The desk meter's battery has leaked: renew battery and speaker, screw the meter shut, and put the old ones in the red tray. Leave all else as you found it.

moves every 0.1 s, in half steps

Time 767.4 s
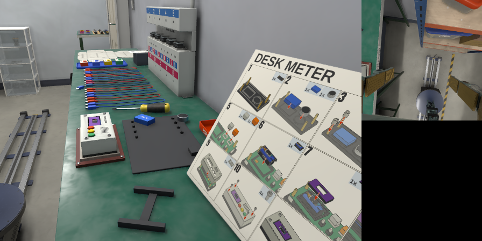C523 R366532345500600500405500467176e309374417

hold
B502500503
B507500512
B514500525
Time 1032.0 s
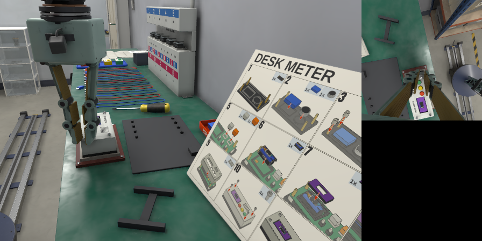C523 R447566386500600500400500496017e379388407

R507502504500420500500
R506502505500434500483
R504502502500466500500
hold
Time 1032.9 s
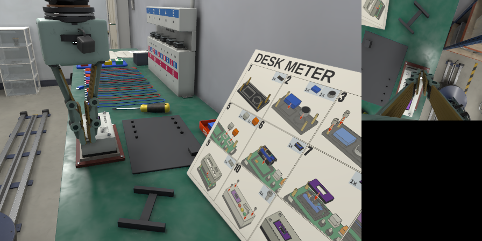C523 R448567386500600500412500452007e380388408

R496502498500536500500
R492502498500570500500
R492502498500582500500
R491502500500582500500
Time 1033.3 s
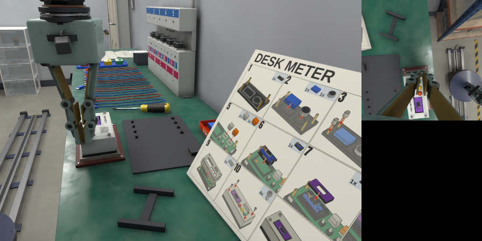C523 R447567386500600501400500500007e379388407

R491502500499582502500
R492502503499582502500
R492502503499580502500
R494502504500578500500
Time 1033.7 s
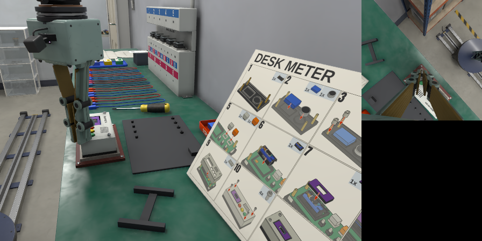C523 R445567386501600500418501557007e378387408

R495502506502578501500
R495502506502580501500
R496502507501580503500
R497502505501558503500
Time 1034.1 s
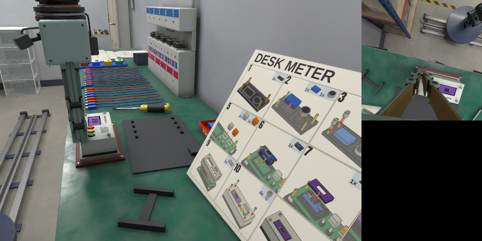C523 R444567388500600500463500593008e378386409

R499502502500526500500
R500502500
R500502500500500500500
hold
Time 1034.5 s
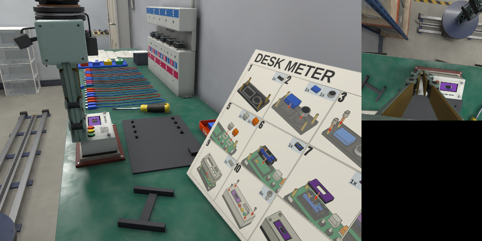C523 R444567388500600500469500595007e378386409

R500502500499500502511
hold
hold
R500502500500498500500
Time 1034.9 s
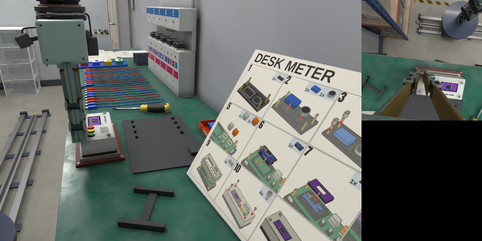C523 R444566388500600500469500595017e378386409

hold
R500498500
R500488500
R500486500500486500500
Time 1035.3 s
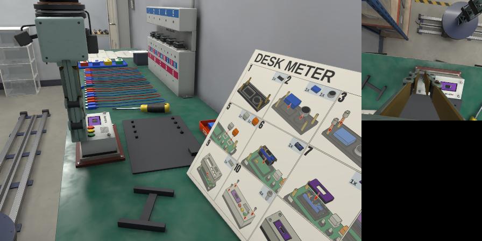C523 R444565388500600500467500594018e377385409

R502490501500464500497
R504496502500444500500
R505494503500430500500
R505494503500424500500
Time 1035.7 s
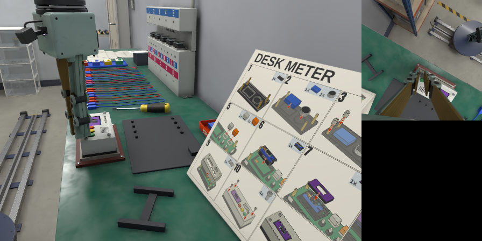C523 R444563388500600500429500571015e376385410

R508496502500422500500
R508498502500422500500
R507498504500422500500
R507498504500422500500
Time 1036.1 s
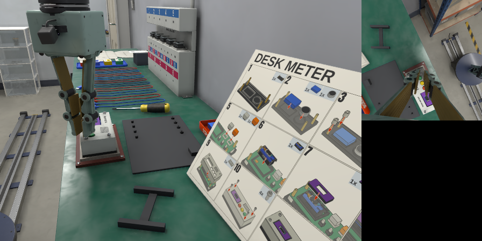C523 R446563389500600500402500518015e377385410

R508498502500422500500
R508498502500422500500
R510500503500424500500
R510500503500424500500
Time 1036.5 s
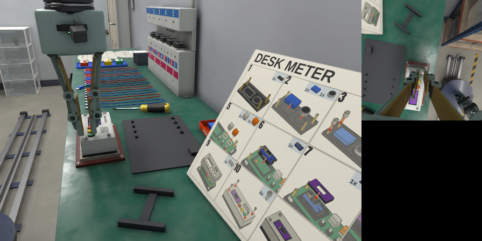C523 R448562389500600500408500460015e377385410

R508500502500422500500
R507498504500422500500
R507498504500422500500
R508500502500424500500
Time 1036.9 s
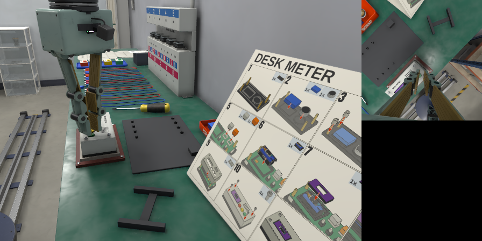C523 R450562390500600500447500415015e378386411

R508500502500424500500
R510500503500422500500
R510500503500422500500
R508500502501422498500
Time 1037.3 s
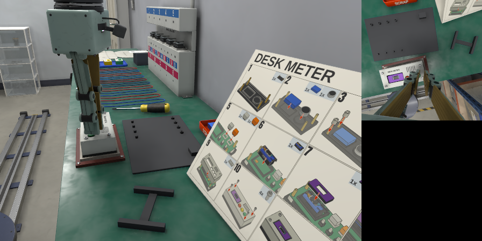C523 R452562391499600500504500400015e379387411

R507500504501424498500
R507500504498424499500
R510500503498422499500
R510500503500422500500
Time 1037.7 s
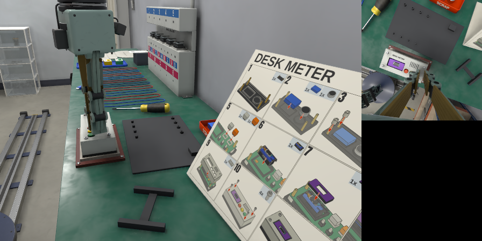C523 R453562391500600500560500420015e380387412

R508500502500422500500
R507500504500422500500
R507500504500424500500
R510502503500424500500
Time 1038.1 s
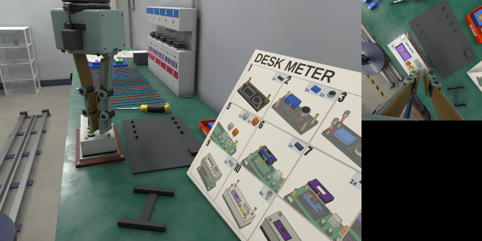C523 R455562392500600500594500467015e381388412

R508502502500422500500
R507500504500422500500
R507502504500422500500
R508502502500424500500
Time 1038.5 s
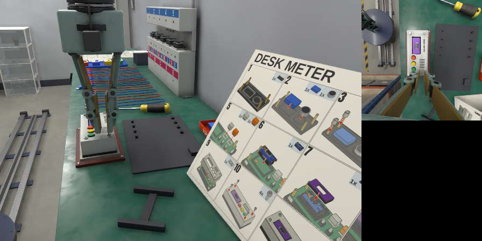C523 R457563393500600500596500527015e382389413

R508502502501424498500
R508502502501422498500
R508504502500422500500
R505504503500430500500
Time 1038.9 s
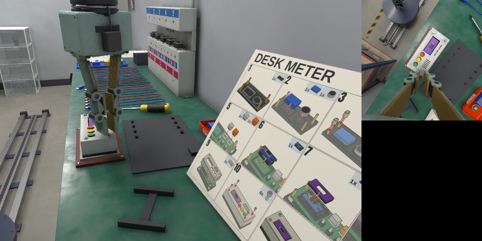C523 R459563393500600500565500576015e383390413

R502504501500440500500
R500506500500460500500
R502510501500484500500
R500510500
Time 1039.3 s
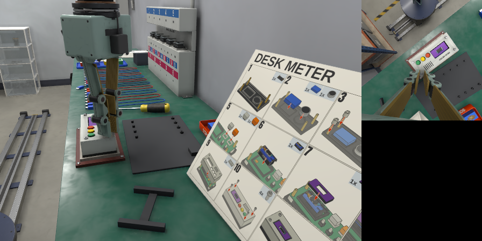C523 R459565393500600500545500589015e384391413

R500508500500502500492
R500506500
hold
hold
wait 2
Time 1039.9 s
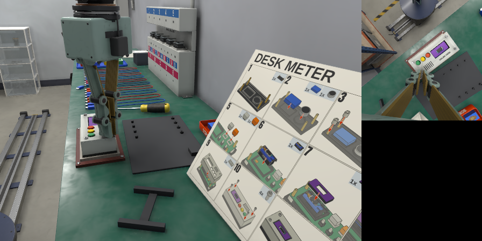C523 R459566393500600500546500589008e385392413

R500502500500534500500
R500502500500568500500
R500504500500580500500
R500504500500582500500
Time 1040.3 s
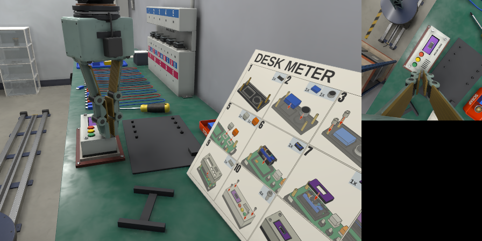C523 R459566393500600500577500564008e385392413

R500504500500582500500
R500504500500582500500
R500504500500582500500
R500504500500580500500
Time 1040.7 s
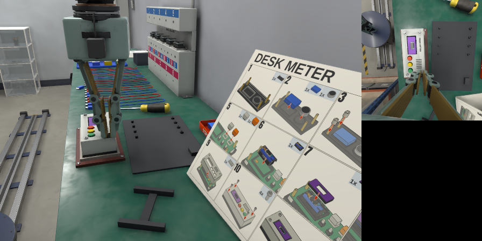C523 R459566393500600500600500507008e385392413

R500504500500580500500
R500504500500582500500
R500504500500582500500
R500504500500580500500
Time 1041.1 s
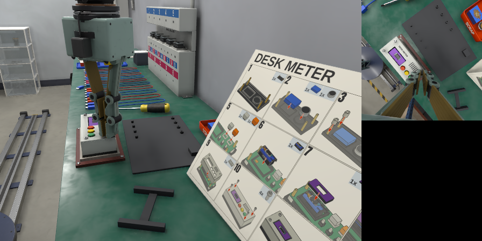C523 R459566393500600500585500448008e385392413

R500504500500580500500
R500504500500582500500
R500504500500582500500
R500504500500582500500
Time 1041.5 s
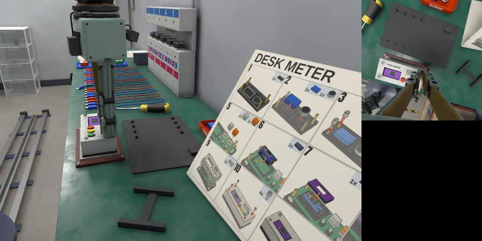C523 R459566393500600500539500408008e385392413

R500504500500582500500
R500504500500580500500
R500504500500580500500
R500504500500582500500
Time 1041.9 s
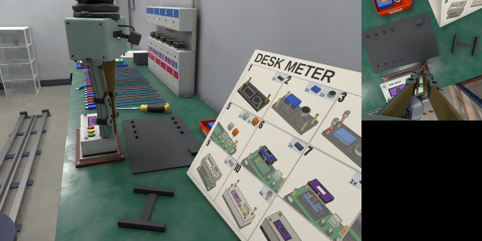C523 R459566393500600500479500402008e385392413

R500504500500582500500
R500504500500580500500
R500504500500580500500
R500504500500582500500
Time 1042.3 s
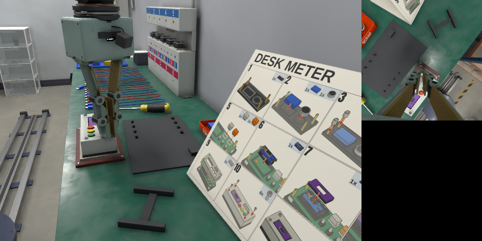C523 R459566393500600500426500433008e385392413

R500504500500582500500
R500504500500580500500
R500504500500580500500
R500504500500582500500
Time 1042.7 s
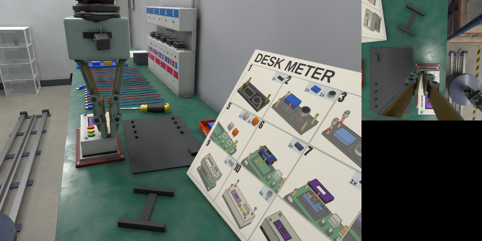C523 R459566393500600500401500488008e385392413

R500504500501582498500
R500504500501582498500
R500504500500580500500
R500504500500580500500
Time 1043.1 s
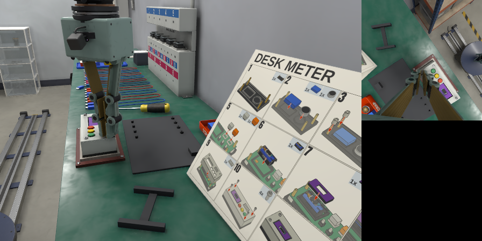C523 R459566393500600500412500548008e385392413

R500504500500582500500
R500504500500582500500
R500504500500580500500
R500504500500580500500
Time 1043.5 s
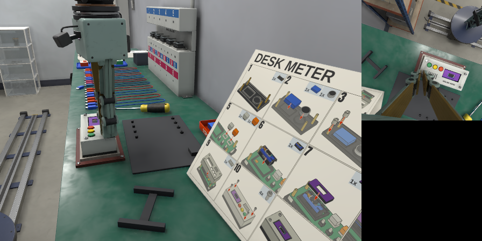C523 R459566393500600500457500590008e385392413

R500504500502582501500
R500504500500572500500
R500504500500540500500
hold
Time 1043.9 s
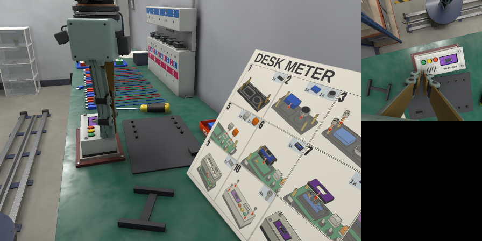C523 R459566393500600500504500600008e385392413

hold
R500500500500500500500
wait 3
R500500500500500500507
hold
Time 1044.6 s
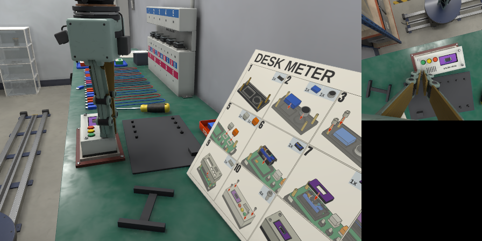C523 R459566393500600500505500600008e385392413

hold
hold
R500500500500494500500
R500500500500468500500
